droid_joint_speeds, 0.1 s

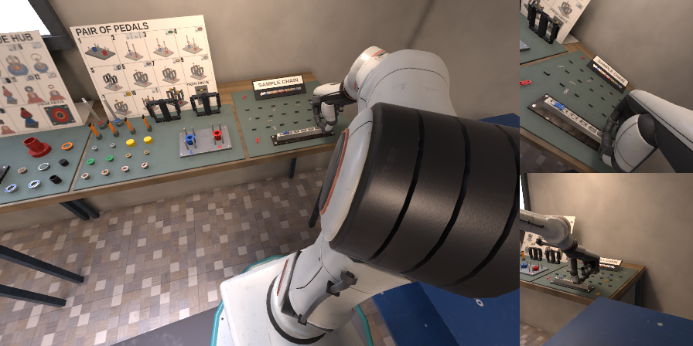R joints 42 -8 119 17 44 -63, 489 -289 27, 2 -6 -100, 99 -17 3, 0, tips 25 56 154, 27 75 156, 9 61 100, -14 57 90, -30 56 80. Torso joints 251. Base. Camera 11 109 510, 59 -21 -78, -36 -93 -1

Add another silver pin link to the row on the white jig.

[0.00, 0.00, 0.00, 0.00, 0.00, 0.00, 1.00, 0.000, 0.000, 0.000, 0.000, 0.000, 0.000, 0.000, 0.000, 0.000, 0.000, 0.000, 0.000, 0.000, 0.000, 0.000, 0.000, 0.000, 0.000, 0.00]
